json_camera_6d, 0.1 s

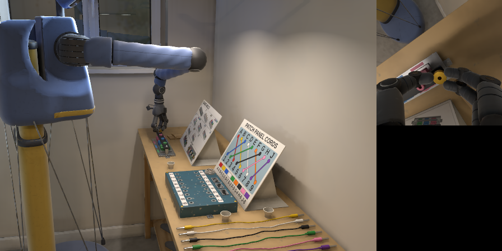R -182 35 2234, -2 96 27, 39 -24 89, 19, tips 0 -23 158, 15 19 159, -15 19 159. Base. Camera 1566, 2 -96 -27
{"arm": {"position": [-0.182, 0.035, 2.234], "rotation": [-0.921, -0.123, 0.371, 0.390, -0.239, 0.889], "gripper": 0.019, "thumb": [0.000, -0.023, 0.158], "index": [0.015, 0.019, 0.159], "middle": [-0.015, 0.019, 0.159]}, "base": [0.000, 0.000, 0.000]}

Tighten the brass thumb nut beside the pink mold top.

{"arm": {"position": [-0.183, 0.034, 2.236], "rotation": [-0.850, -0.155, 0.504, 0.527, -0.217, 0.822], "gripper": 0.018, "thumb": [0.000, -0.023, 0.158], "index": [0.015, 0.019, 0.160], "middle": [-0.015, 0.018, 0.159]}, "base": [0.000, 0.000, 0.000]}
